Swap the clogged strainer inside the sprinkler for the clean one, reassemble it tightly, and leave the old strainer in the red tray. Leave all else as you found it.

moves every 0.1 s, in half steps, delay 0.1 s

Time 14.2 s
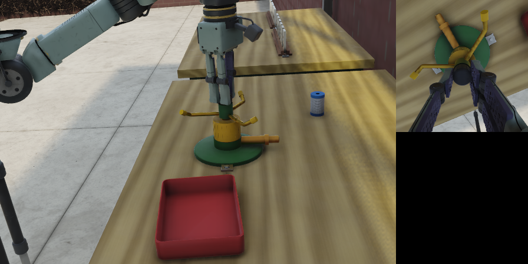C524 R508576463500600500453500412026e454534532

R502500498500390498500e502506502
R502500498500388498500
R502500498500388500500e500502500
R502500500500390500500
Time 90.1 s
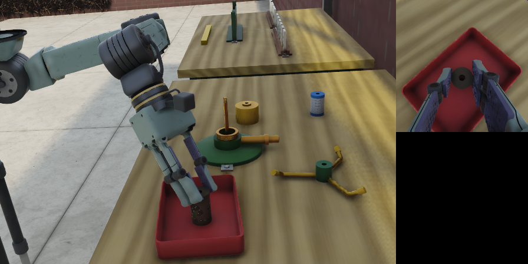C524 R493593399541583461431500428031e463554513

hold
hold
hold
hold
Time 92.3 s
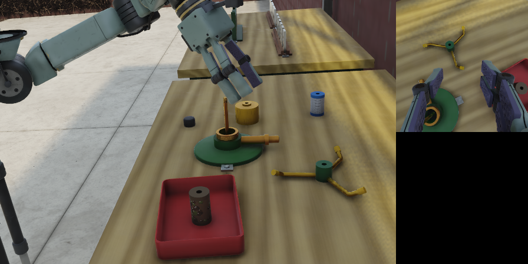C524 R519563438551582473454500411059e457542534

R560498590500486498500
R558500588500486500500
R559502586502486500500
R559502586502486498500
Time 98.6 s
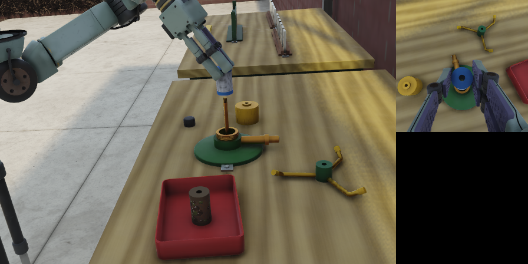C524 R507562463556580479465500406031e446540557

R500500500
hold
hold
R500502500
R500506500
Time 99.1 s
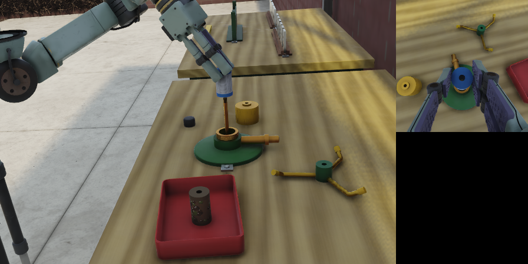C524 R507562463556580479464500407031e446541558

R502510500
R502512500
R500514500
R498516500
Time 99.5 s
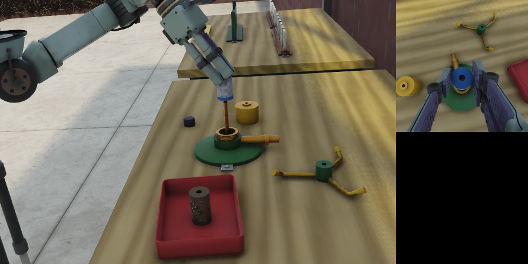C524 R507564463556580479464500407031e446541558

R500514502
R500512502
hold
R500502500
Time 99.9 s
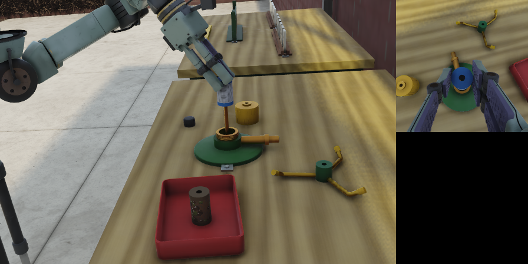C524 R507567463556580479464500407031e447543559

hold
hold
R500514500
R500530500
R500544500
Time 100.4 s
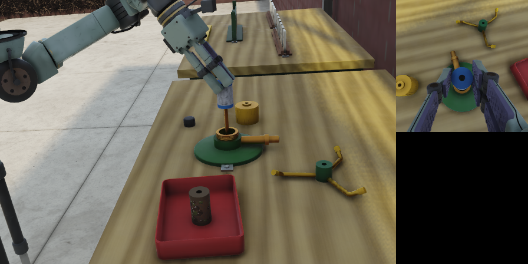C524 R507569463556580479464500407031e447543559

R500552500
R500556500
R500558500
R500554498
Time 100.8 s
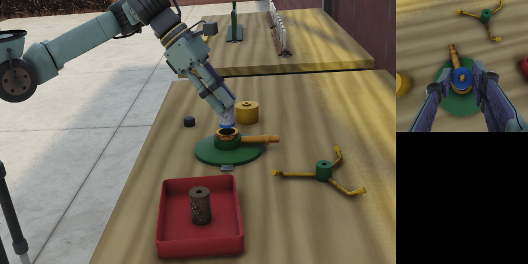C524 R507581463557580479464500407031e447548561

R500546498
R498534500
R498522500
R500510500
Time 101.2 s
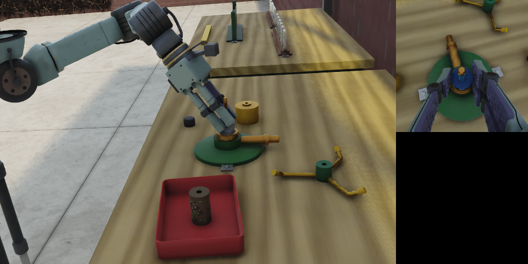C524 R507590463556580479464500407031e448553562

hold
hold
R500502500500500500517
hold
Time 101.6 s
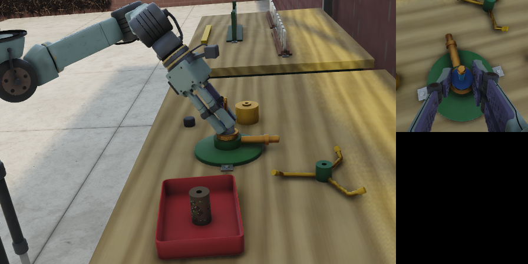C524 R507591463556580479464500407032e448553562

hold
hold
hold
hold
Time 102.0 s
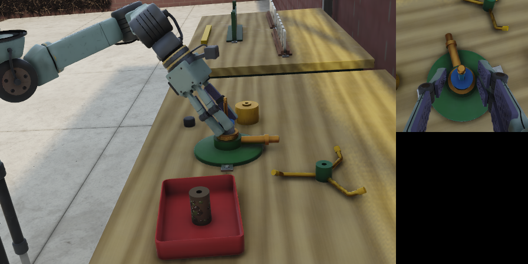C524 R507591463556580479464500407049e448553562

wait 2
R500486500e502504500
R500470500e500494498
R500446500
R500426500
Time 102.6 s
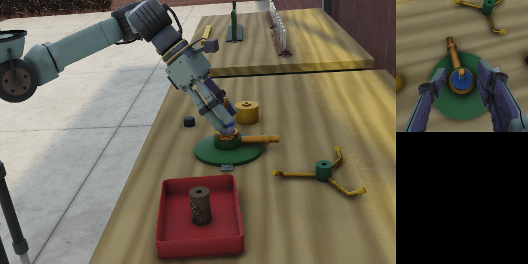C524 R507586463556580479464500407049e448553562

R500416500500498502500
R503420503501496504500
R508434519502488510500
R514456538504480518531
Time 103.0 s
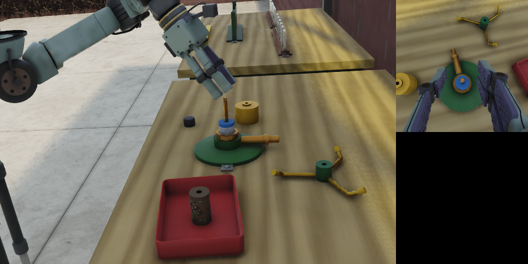C524 R508569463555581480467500406049e447544559

R522476557503476522500
R527490568503474522500
R530498575503472524500
R530502575503474524500
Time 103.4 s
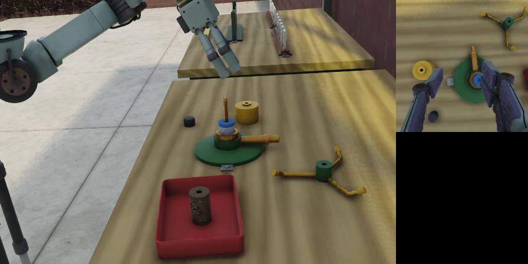C524 R512564476544590491485497401064e446539557

R530510573503474524500
R526516566501474522500
R522526557501472522500
R519536549501472522500
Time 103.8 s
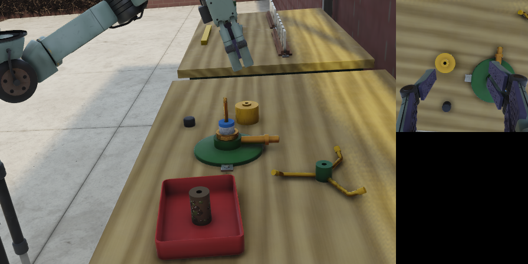C524 R519567493525597500508497400080e447539556

R515550540499474523500
R511560532499474523500
R508566521498476521500
R504566511496478519500
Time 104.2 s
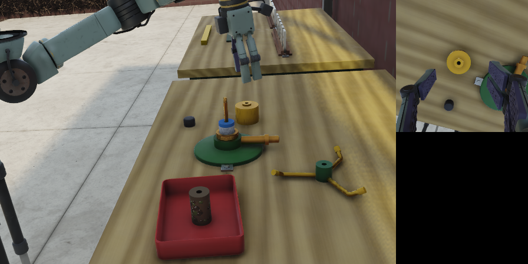C524 R522578500510600501526499403080e449543555

R501552506497484515500e514534497
R500532502498490509500
R500516500
hold
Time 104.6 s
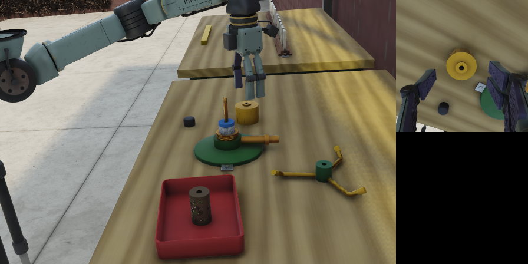C524 R522588501500600500536500407080e452550554

hold
hold
R500510500
R500524500500500500490
R500540500
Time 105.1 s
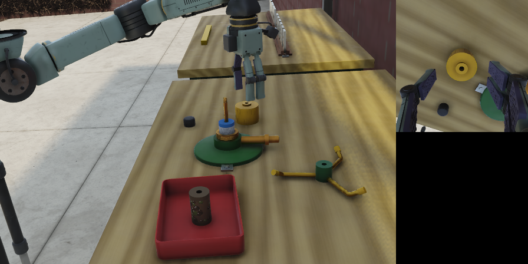C524 R522589501500600500536500407080e452550554

R500548500
R498544500
R500530500
R500514500
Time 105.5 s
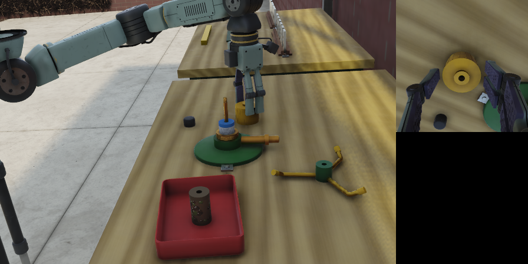C524 R522598501500600500536500407070e452555556

hold
R500500500
R500500500500500500474
hold
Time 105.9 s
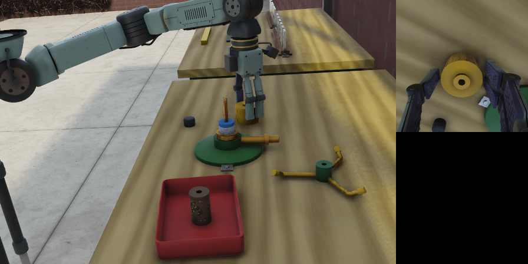C524 R522600501500600500536500407070e452556556

hold
hold
hold
hold
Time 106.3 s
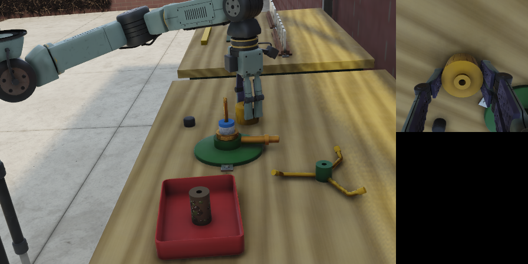C524 R522600501500600500536500407056e452556556

hold
hold
hold
hold
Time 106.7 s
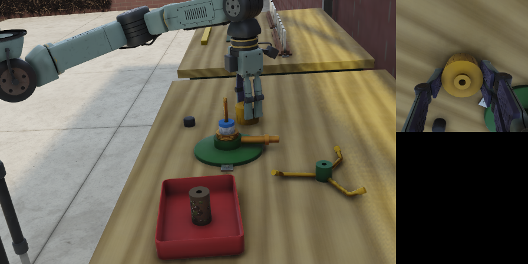C524 R522600501500600500536500407055e452556556

R500486500
R500468500500498500500
R500440500500490500500
R500418498500480500500
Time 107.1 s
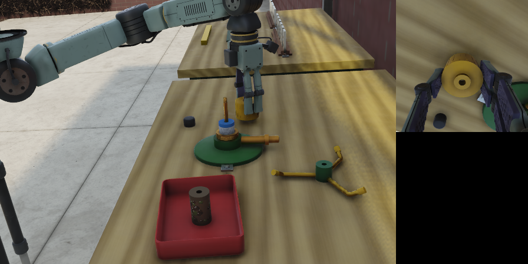C524 R522595501500600500538500407055e452554556

R496402489500472500500
R492400481502466500500
R490412473502464500500
R488424464500462500500
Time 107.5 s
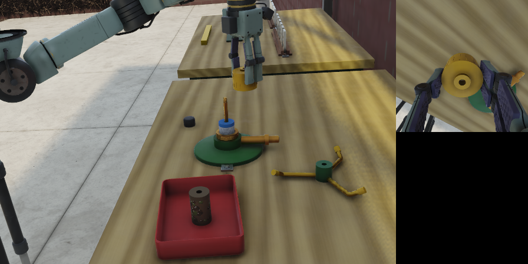C524 R521575498500600500557500418055e452543550

R483442450500462500500
R477460439500462500500
R475480430500464500500
R471492420500462500500
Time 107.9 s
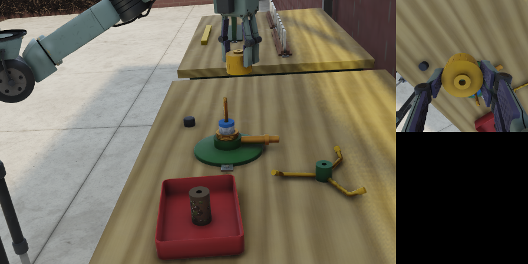C524 R517564487500600500578500438055e452535542

R470498416500464500500e510496459
R470502416500464500500
R474514426498464500500
R480524443498468500500
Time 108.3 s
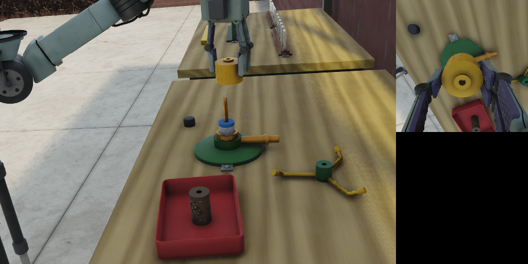C524 R510564469500600501592500462055e454534533

R487542466498478500500
R495554487500488500500
R500550500
R500536500
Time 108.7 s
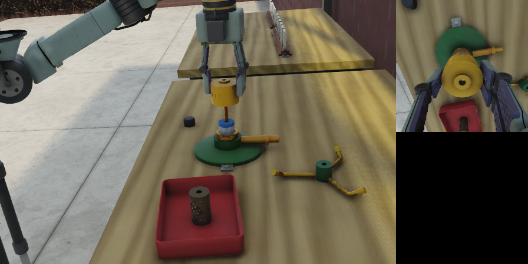C524 R508573462500600500597500476055e455536531

R500518500
hold
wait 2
R500500500
R500502500
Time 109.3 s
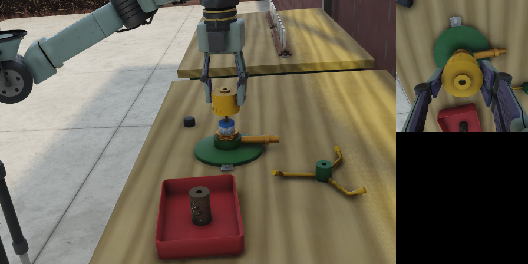C524 R508577462500600500597500476055e456538533

R498504500
R498508500
R500510500
R500512500
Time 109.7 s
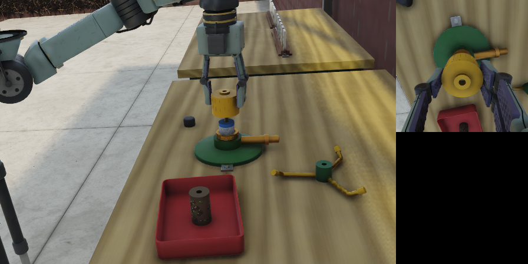C524 R508578462500600500597500476055e456538533

R500514500
R500514500
R500512500
R500508500
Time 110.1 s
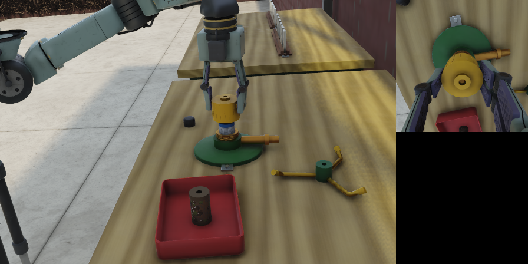C524 R508581462500600500597500476055e456540534

hold
hold
hold
R500512500
R500524500
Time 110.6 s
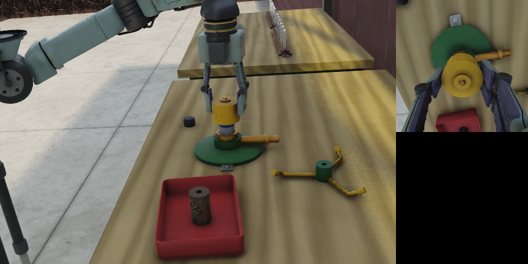C524 R508582462500600500597500476055e456540534

R500530502
R500526500
R500518500
R500510500
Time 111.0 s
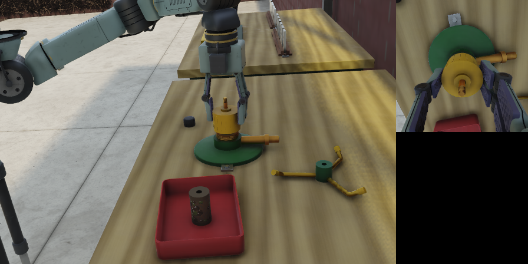C524 R508588463500600500597500476055e457543535

R500506500
R500506500
hold
hold
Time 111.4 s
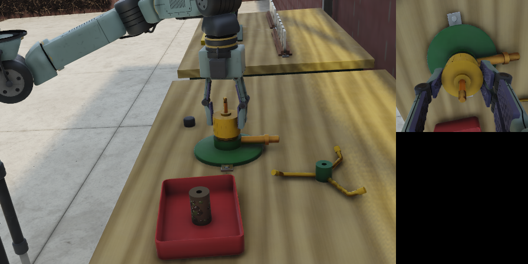C524 R508590463500600500597500476055e457544536

R500502500500544500500
R500502500500590500500
R500502500500604500500
R500502500500606500500e508524500
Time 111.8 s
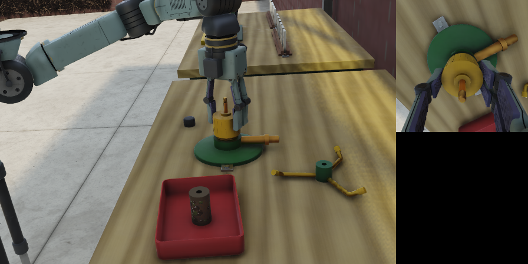C524 R508590463500600500578500437055e458545536

R500502500500608500500
R500502500500608502500
R500502500500606502500
R500502500500606500500
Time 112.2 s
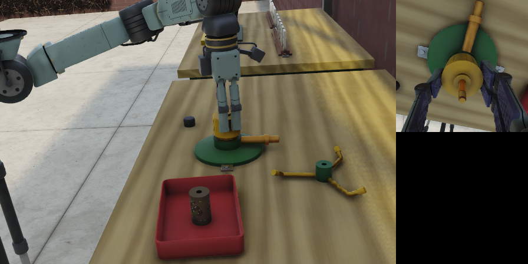C524 R508590463500600500508500400055e459549536

R500502500500606500500e500494498
R500502500500608500500
R500502500500608500500
R500502500500606500500
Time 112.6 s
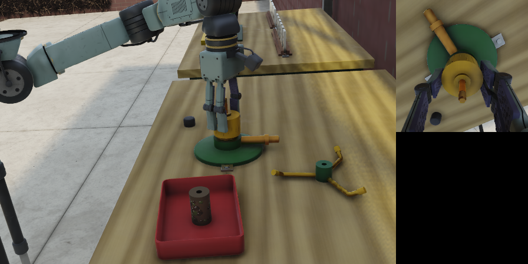C524 R508590463500600500433500425055e459550536

R500502498500608500500e500494498
R500502498500606500500e496482499
R500504500500608500500
R500502500500608500500
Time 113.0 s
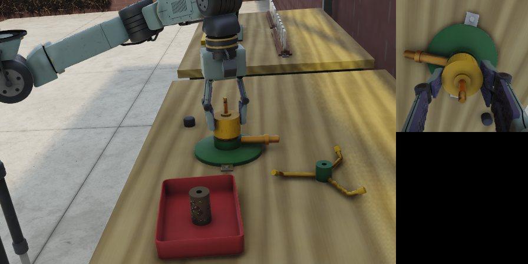C524 R508590463500600500400500507055e459549536

R500502500500608500500
R500502498500608500500e498494500
R500502498500606500500
R500502500500608500500
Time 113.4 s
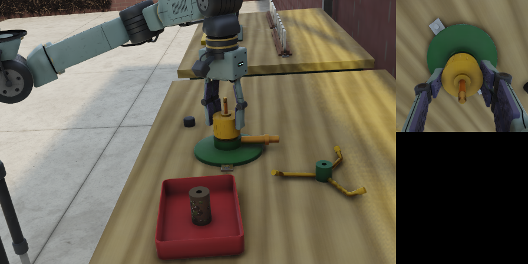C524 R508590462500600500429500571055e459550536

R500502500500608500500
R500502500500608500500e500502500
R500502500500608500500e495486503
R500502500500608500500
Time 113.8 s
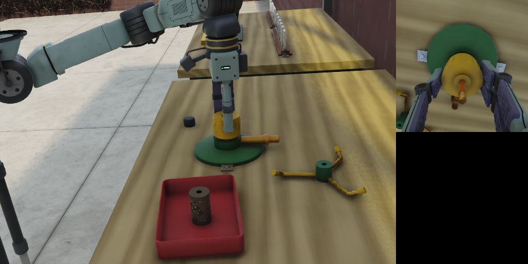C524 R508590462500600500503500600055e459550535

R500502500500606500500
R500502500500600500500
R500502500500562500500
hold
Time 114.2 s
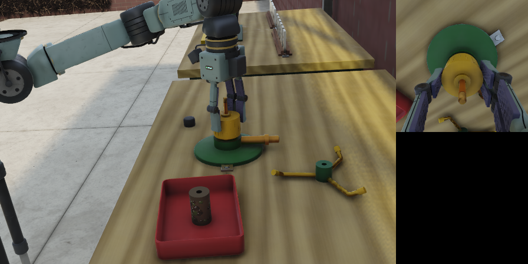C524 R508590462500600500570500571055e459551535

hold
hold
R500502500500500500511
hold
hold
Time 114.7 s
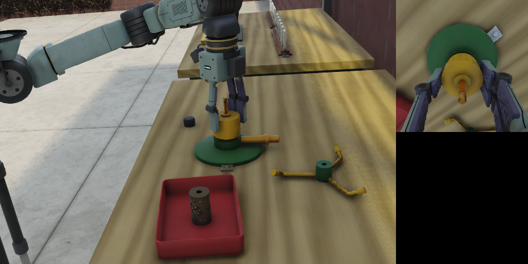C524 R508590462500600500573500568056e460551535

R500500500
hold
hold
R500500500500474500500
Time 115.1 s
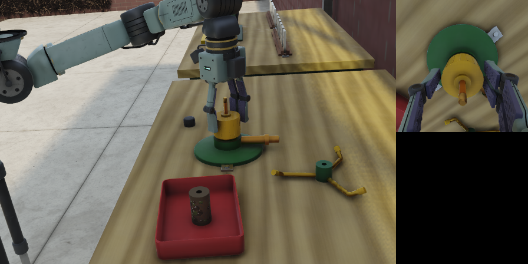C524 R508591462500600500573500569066e460551536

R500500500500430500500
R500500500500402500500
R500500500500392500500
R500500500500390500500
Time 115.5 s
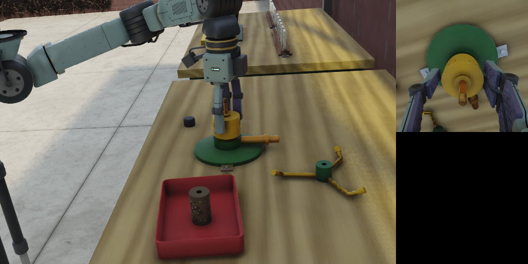C524 R508591462500600500526500596066e459550536

R500498500500392500500
R500498502500392500500
R500500500500392500500
R500500500500392500500
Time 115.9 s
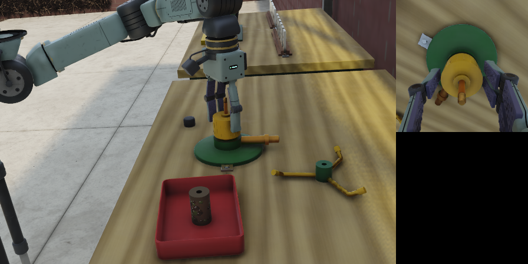C524 R508590463500600500447500585066e458546536

R500500500500392500500
R500500500500392500500
R502500500500390500500
R500498500500392500500e489472498
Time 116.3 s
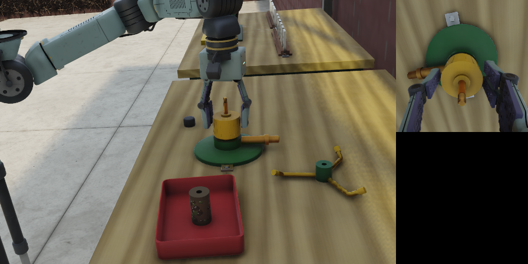C524 R508590462500600500402500519066e457542536

R500500500500390500500e494482499
R500500500500390500500e500500500
R500500500500392500500
R500500500500390500500e498496500
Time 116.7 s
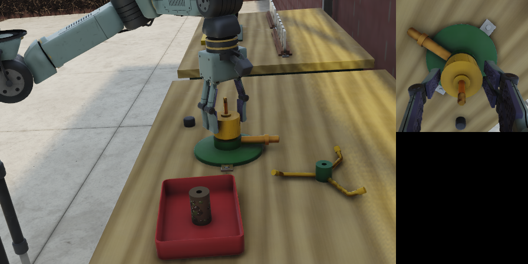C524 R508591462500600500420500440066e456539535

R500498500500390500500e502506502
R500500500500392500500
R500500500502392500500e498496498
R500498500502392500500e502504500
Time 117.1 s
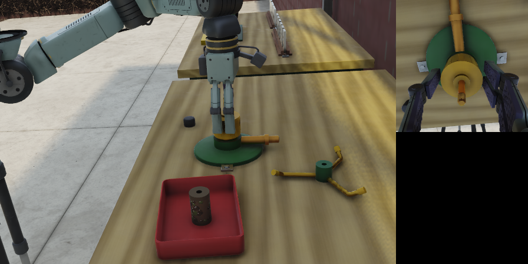C524 R508590462500600500491500400066e455539535

R500500500500392500500
R500500500500392500500e500504502
R500500500500390500500
R500500500500390500500e498494498
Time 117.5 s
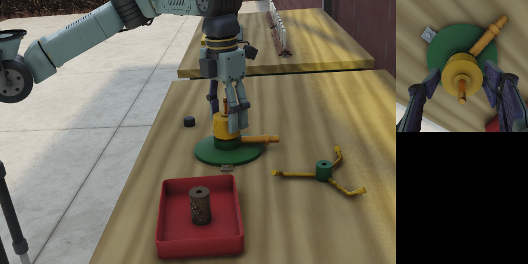C524 R508590462500600500567500426066e456539535

R500498500500392500500e500504502
R500500500500392500500e502506502
R502502500500390500500
R500500500500416500500
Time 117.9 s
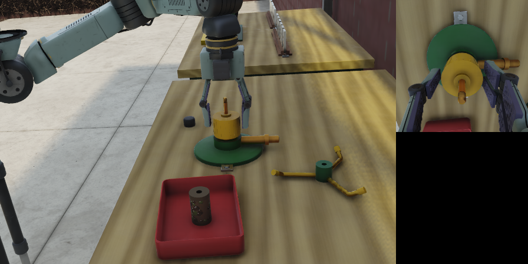C524 R508590462500600500600500498066e456539535

R498498500500458500500
hold
hold
R500500500500502500478
hold
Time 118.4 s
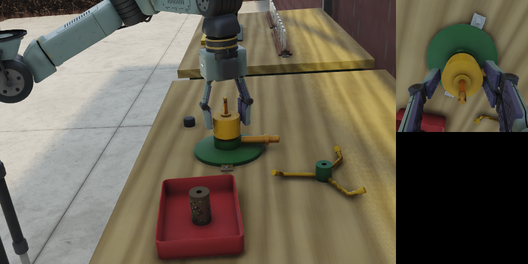C524 R508590463500600500596500527066e455537535

hold
hold
hold
hold
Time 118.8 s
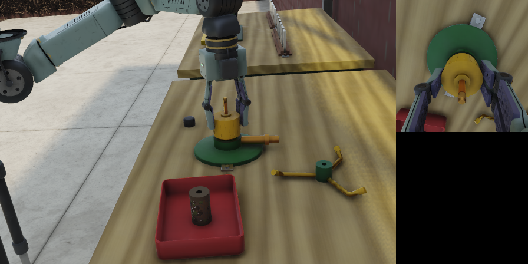C524 R508590463500600500596500527056e455537535

hold
hold
R500500500500524500500
R500500500500568500500
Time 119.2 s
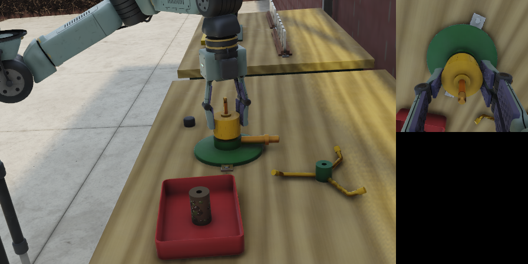C524 R508590463500600500596500526055e455537535

R500500500500598500500
R500500500500610500500
R500500500500608500500
R500500500500606500500
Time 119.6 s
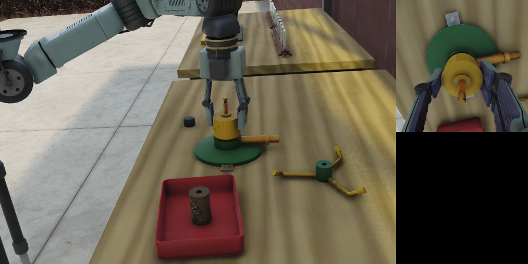C524 R508590463500600500589500453055e456541536

R500500500500610500500
R500500500500608500500e508526500
R500500500500610500500
R500500500500612500500
